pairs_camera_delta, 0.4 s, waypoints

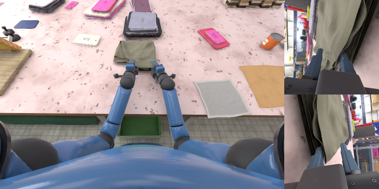R 77 -196 791, -28 -65 71, 0 -73 -68, 40. L -61 -205 787, 8 -64 76, 1 76 65, 40. Base. Head 0 60. Camera 650, 0 -50 -87

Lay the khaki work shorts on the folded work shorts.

R: position x=+0 y=-2 z=-2 rotation rx=+0.1 ry=+0.0 rz=+0.0 | L: position x=+0 y=-4 z=+3 | base forward=+0 left=+0 turn_left=+0.0
